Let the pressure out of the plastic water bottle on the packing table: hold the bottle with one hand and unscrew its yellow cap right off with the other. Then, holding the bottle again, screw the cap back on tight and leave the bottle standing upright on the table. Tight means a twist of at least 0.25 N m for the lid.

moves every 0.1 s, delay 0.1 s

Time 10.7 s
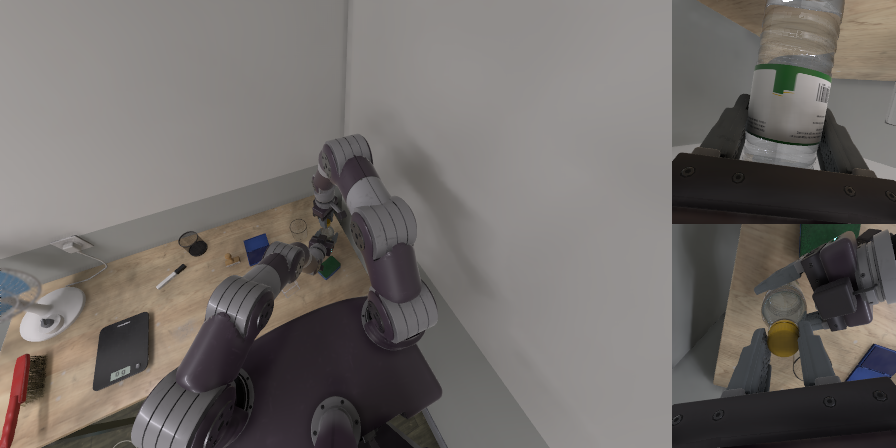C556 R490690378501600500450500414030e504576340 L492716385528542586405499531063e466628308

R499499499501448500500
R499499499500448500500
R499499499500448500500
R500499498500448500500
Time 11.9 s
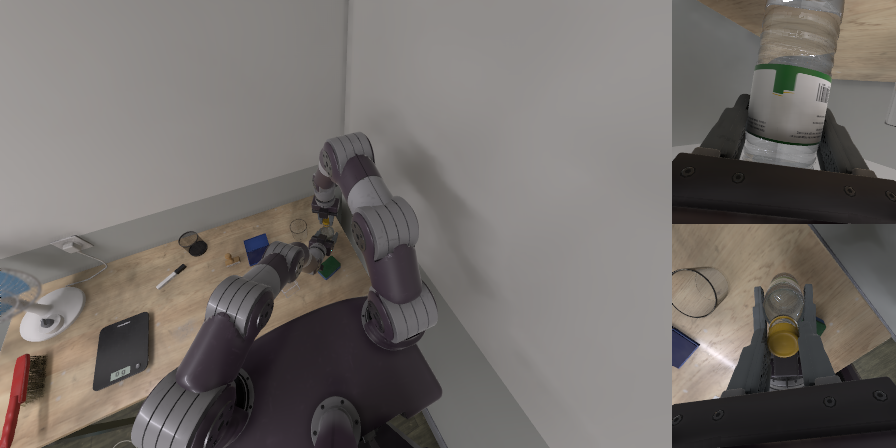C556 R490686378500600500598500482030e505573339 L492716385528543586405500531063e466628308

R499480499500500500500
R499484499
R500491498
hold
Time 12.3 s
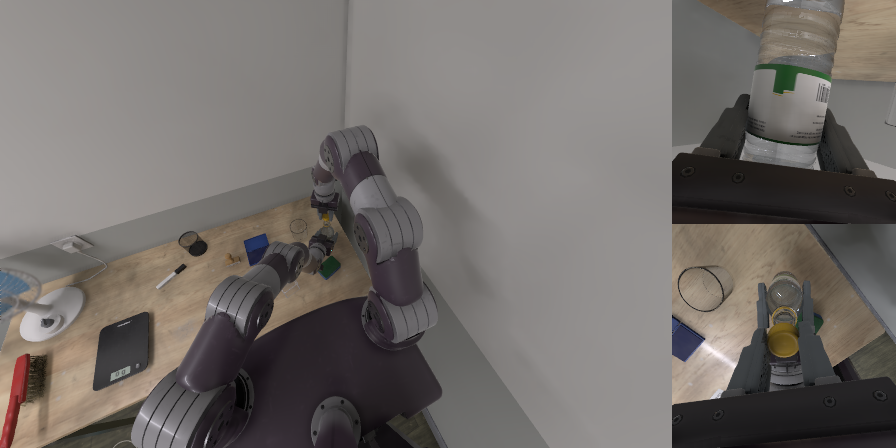C556 R490680378500600500598500482030e506569336 L492716386528543586405500531063e466628308

hold
hold
R499504499
R499509500
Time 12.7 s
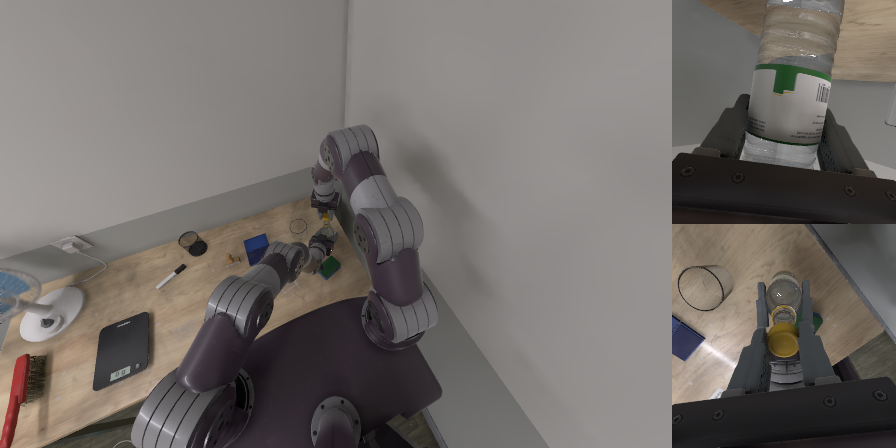C556 R490680378500600500598500482030e506569337 L492716385528543586405500531063e466628308

R499513500
R500514499
R500512499
R499508498
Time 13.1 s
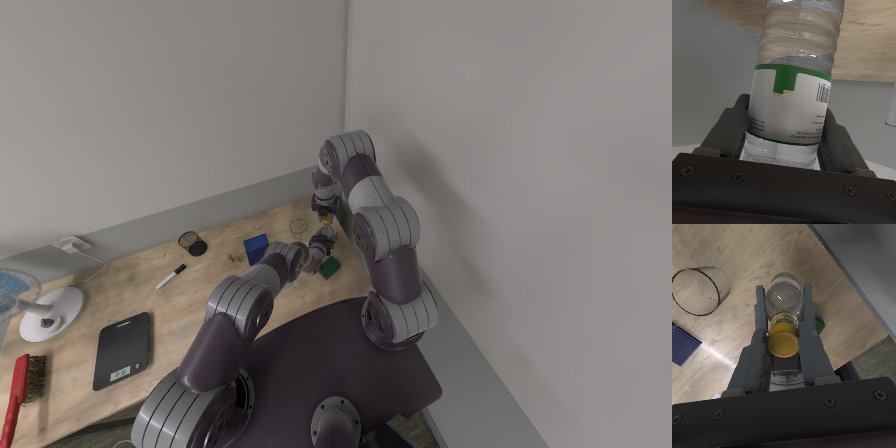C556 R490686378500600500598500482030e505573339 L492716385528543586405500531063e466628308

R499505498
R500503499
R500501499
hold
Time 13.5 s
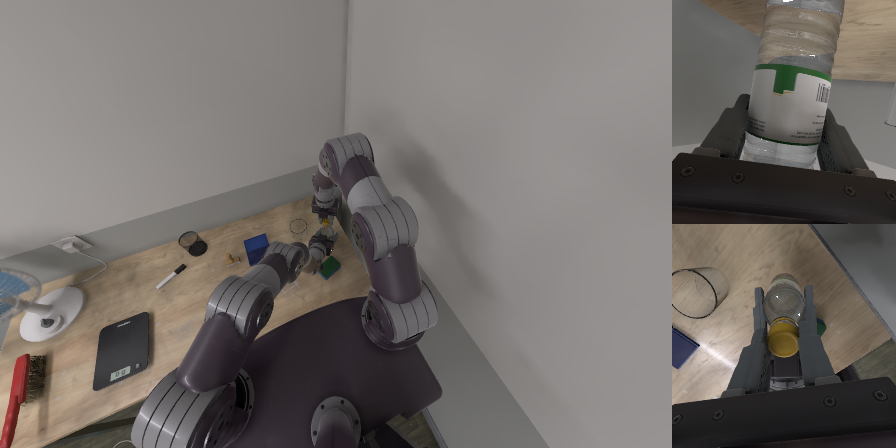C556 R490688378500600500598500482030e505575339 L492716385528543586405500531063e466628308

hold
R499501499
R499503499500501500500
R500503499500508500500
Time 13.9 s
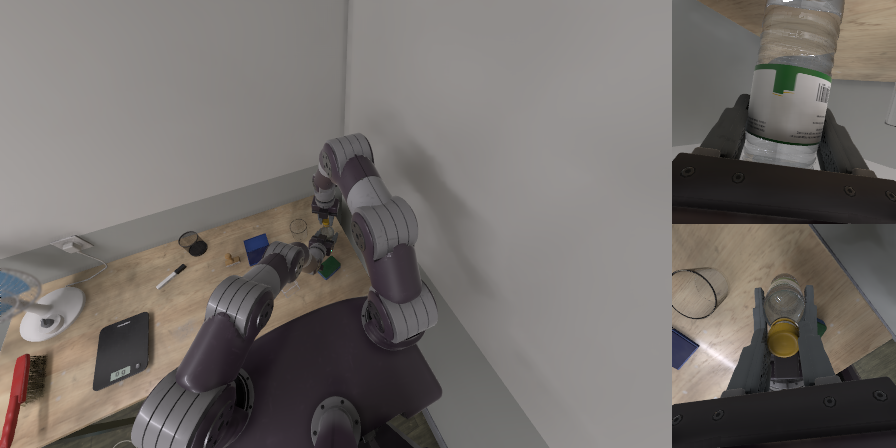C556 R489689378500600500598500482030e505576340 L492716385528543586405500531063e466628308

R500501499500517500500
R499500499500533500500
R499500499500548500500
R499500499500555501500
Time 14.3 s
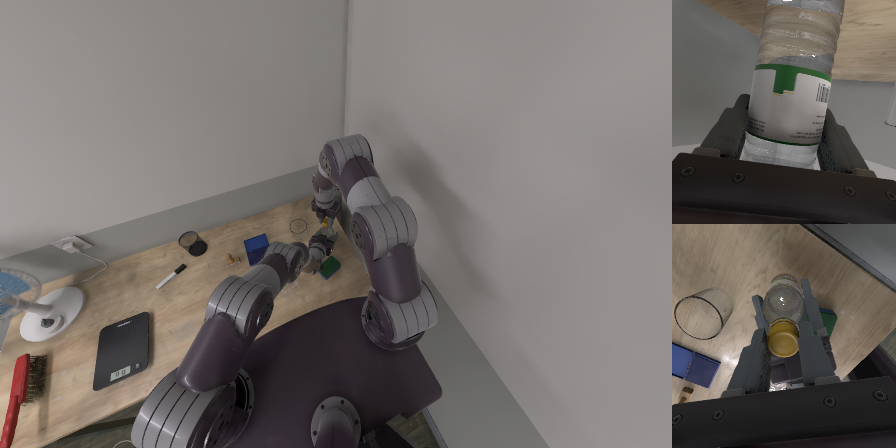C556 R489689379500600500580500440030e504576340 L492716386528543586405500531063e466628308

R500500499500556501500
R500500499500556501500
R499500499500556501500
R499500499500556501500
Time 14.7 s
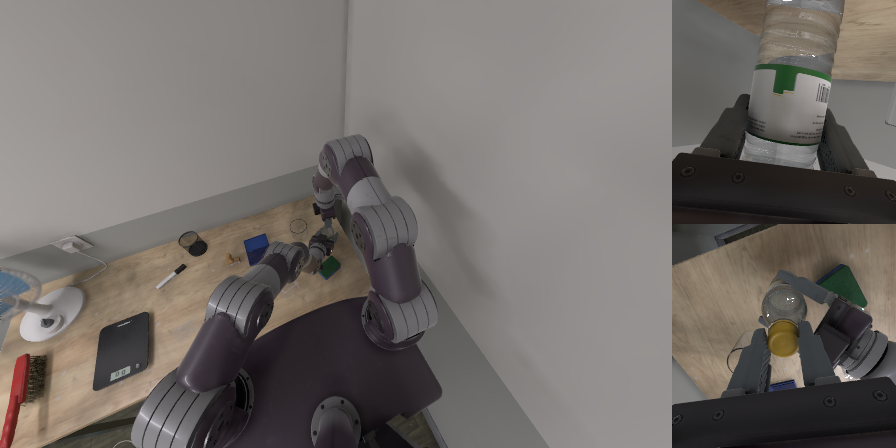C556 R490690379501600500509500400030e504576340 L492716385528543586405500531063e466628308

R499500499501556501500
R500500498501555501500
R500500498501555502500
R499500499501556502500
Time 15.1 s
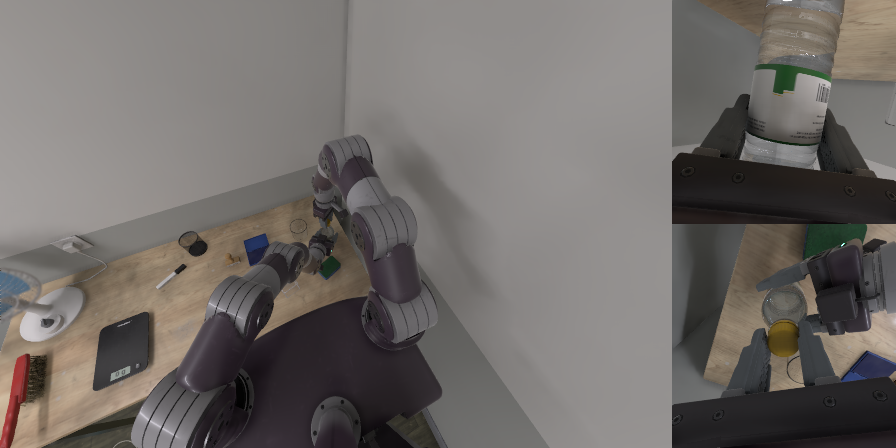C556 R490690378501600500441501419030e504576340 L492716385528542586405499531063e466628308

R499501499500556502500
R499500499500556502500
R499500499501556501500
R499500499501556501500
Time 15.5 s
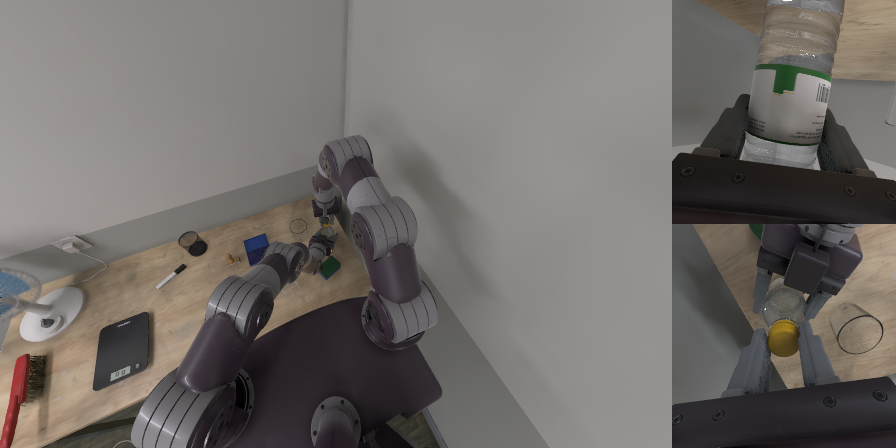C556 R490690378501600500401501489030e504576340 L492716385528542586405499531063e466628308

R499500499501555502500
R499500499501555502500
R499500499501555501500
R499500499502550501500
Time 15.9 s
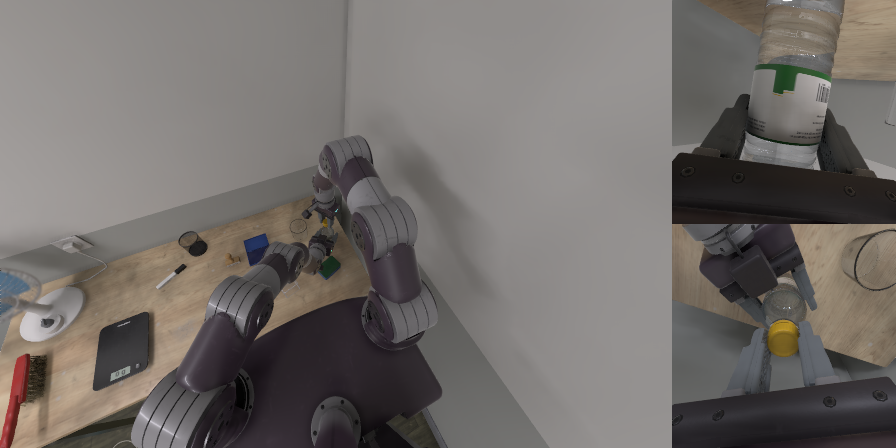C556 R490690378501600499432501573030e504577340 L492716385528542586405500531063e466628308

R499500499502543501500
R499500500501536501500
R499500500501530501500
R499500500502527501500
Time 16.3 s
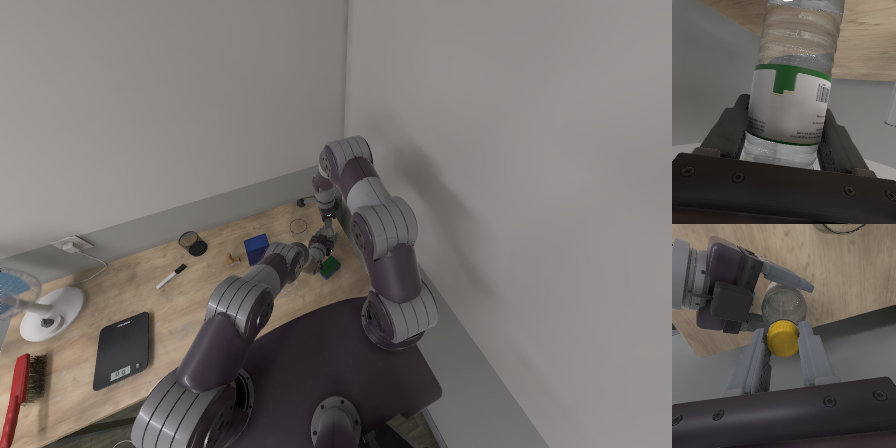C556 R490690378500600499481501598030e505577340 L492716385528542586405500531063e466628308

R499500499502527500500
R499500500502527500500
R499500500502526501500
R499500500501521501500
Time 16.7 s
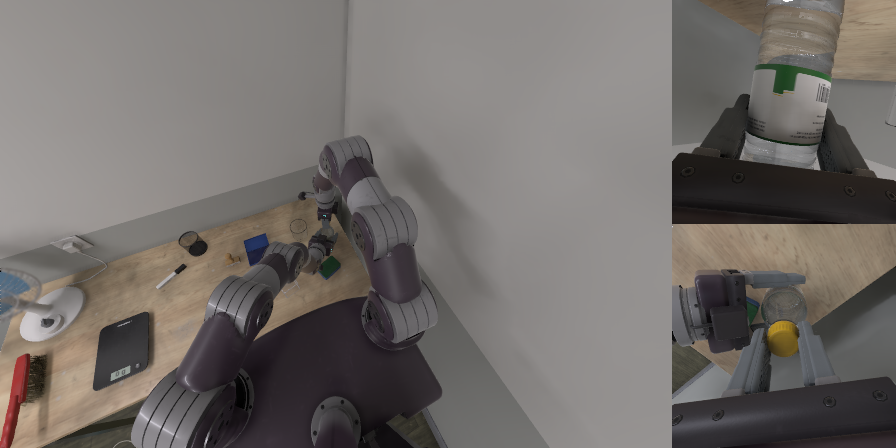C556 R490690378500600499514501599030e505577340 L492716385529542586405500532063e466628308

R500499499500494500500 L500499499500500500500
hold
hold
hold
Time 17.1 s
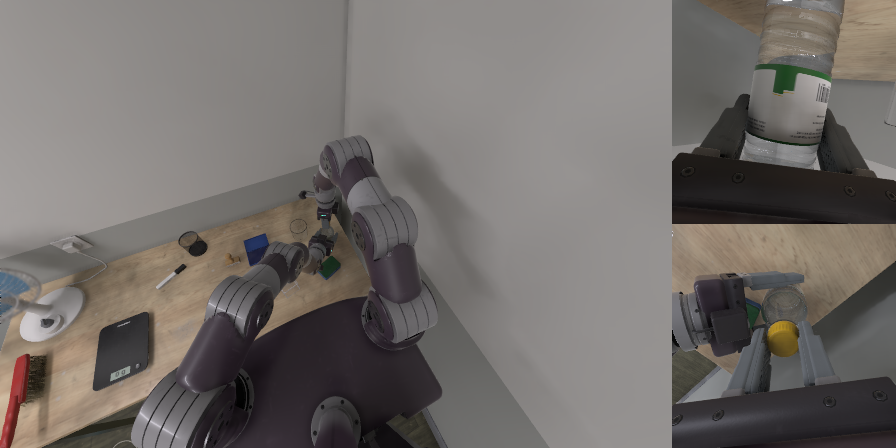C556 R490690378500600499515501599030e505577340 L492716385528542586405500531063e466628308

R499499499501498499500
R499499499501498499530 L500499499500501499531
R500499499
hold
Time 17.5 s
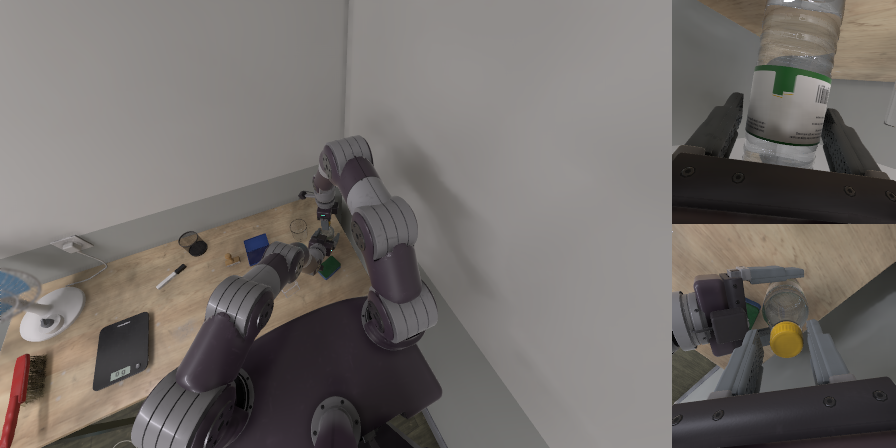C556 R490690378500600499514501599059e505577340 L492716385528542586405500531092e466628308

hold
R499496499500500500534 L499498497
R499489498 L498496493
R501479498502500501500 L496493487
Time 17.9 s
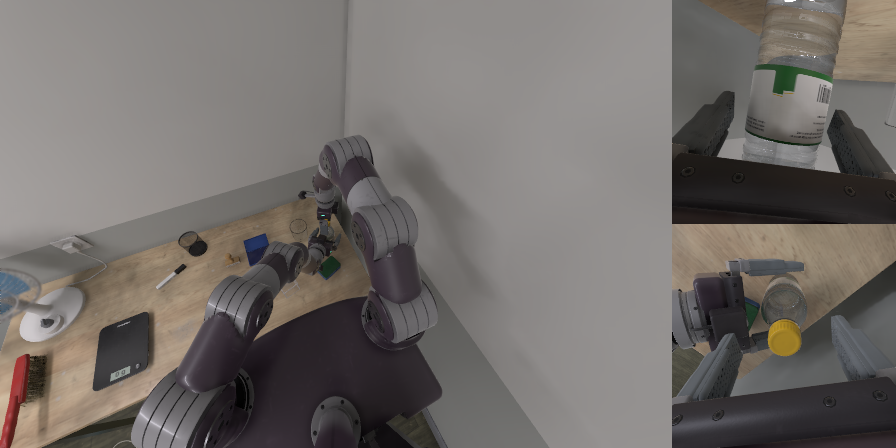C556 R490688378500600499513501599094e505575339 L491715384529542586405500532094e466627308

R507467498507500502500 L493487477
R514461496512500503500 L490481468
R524465493515500504500 L488475463
R528474493515499504500 L487471462
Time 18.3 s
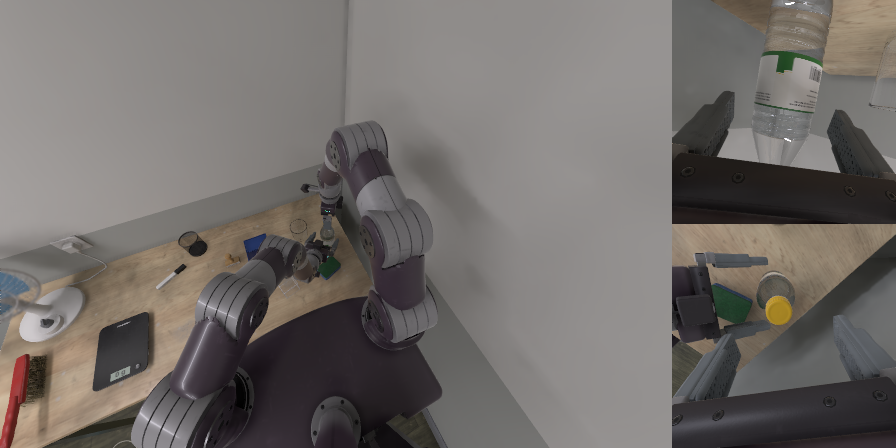C556 R494676377497599512513488598094e509564333 L488710374529542586405500532094e466620307

R524483495512500503500 L488468464
R515491497507500501500 L490469470
R506496498503500500500 L492477479
L495486487
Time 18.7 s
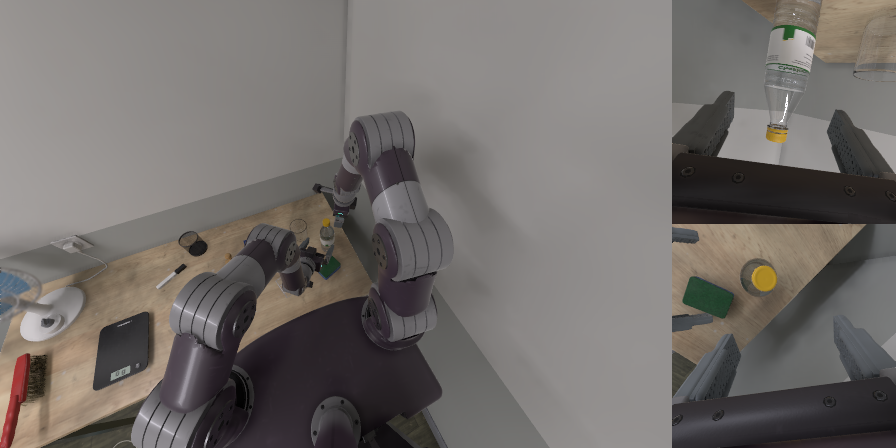C556 R503670376492596527514474596094e516555325 L483696360529543586405500532094e464603305

L498493494
L499497497
hold
hold
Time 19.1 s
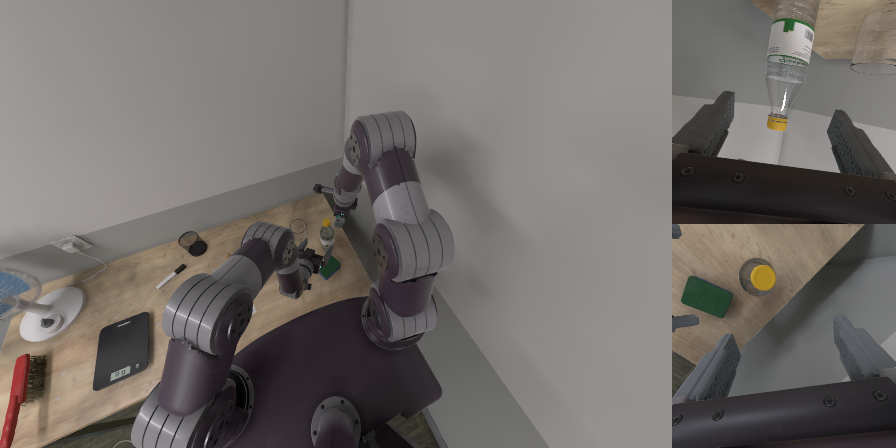C556 R503670376493596527514474596094e517555325 L482695358529542586405500532094e464601305

hold
hold
hold
L500499499
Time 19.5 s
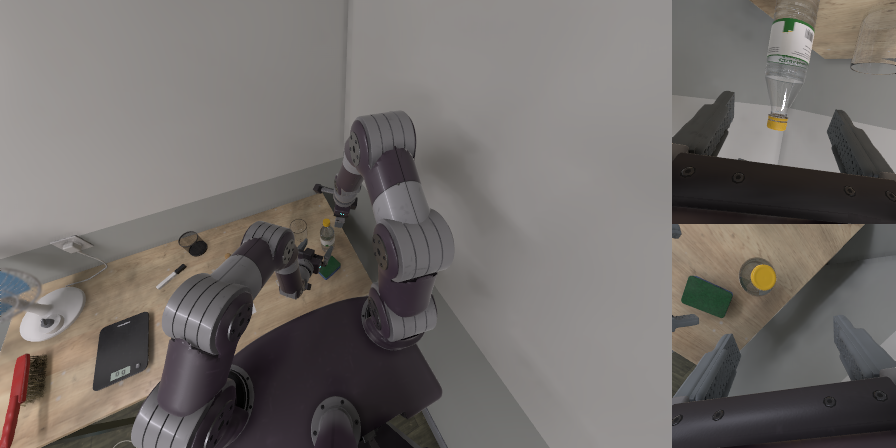C556 R503670376493596527514474596094e517555325 L482695358529542586405500532094e464601305

hold
hold
hold
hold
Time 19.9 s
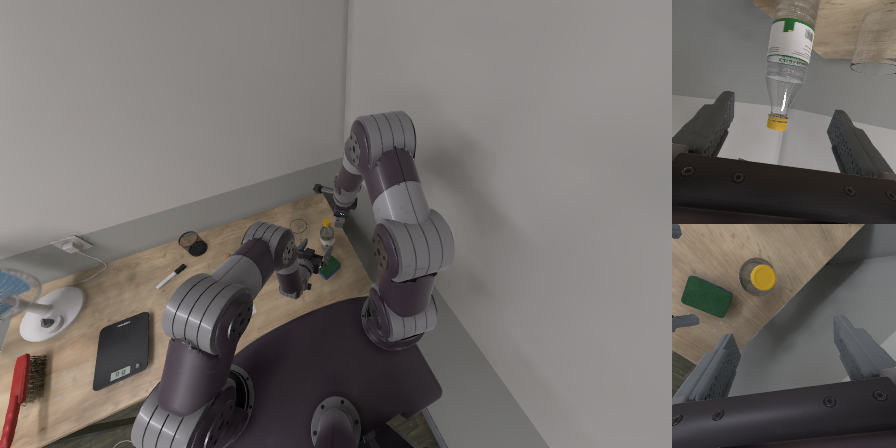C556 R503670376493596527514474596094e517555325 L483695358529542586405500532094e464601305

done
